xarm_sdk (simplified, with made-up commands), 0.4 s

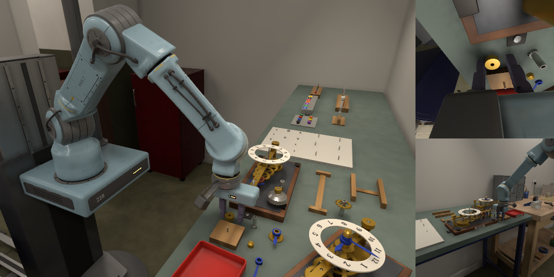R 593 -24 17, 1 -1 -100, 100 -1 1, 34. Base. Camera 781 -530 461, -39 83 -41, 91 42 0
arm.set_servo_cartesian([593.1, -24.4, 16.8, 179.7, 0.3, 89.2])
arm.set_gripper_position(406)
base.move(0.0, 0.0, 0.0)

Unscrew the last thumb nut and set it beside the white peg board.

arm.set_servo_cartesian([592.4, -14.9, 49.0, 179.7, 0.3, 82.4])
